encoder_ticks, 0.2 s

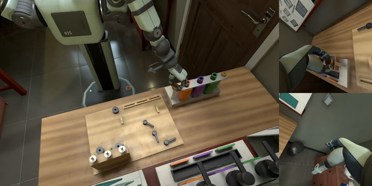R joints 170 36 40 88 78 -27 -37, 476 -330 1238, 1 1 -100, 96 -29 0, 81, tips 13 -10 103, 18 89 104, 3 90 105, -11 90 102. L joints 148 5 -32 126 5 9 30, 404 454 936, -1 0 -100, -54 -84 1, 22, tips 12 -22 105, 20 -56 106, 5 -56 105, -9 -34 55. Torso joints 697. Base. Camera 812 277 1536, -54 1 -84, 7 100 -3
3977,2461,2506,3051,2934,1743,1623,81,13,-10,103,18,89,104,3,90,105,-11,90,102,3727,2103,1682,3484,2104,2146,2393,22,12,-22,105,20,-56,106,5,-56,105,-9,-34,55,697,0,0,2048

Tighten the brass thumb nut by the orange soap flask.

3980,2462,2507,3056,2935,1744,1626,81,13,-10,103,18,89,104,3,90,105,-11,90,102,3722,2104,1654,3489,2054,2169,2337,17,12,-26,104,20,-54,105,5,-54,104,-9,-34,55,698,0,0,2048
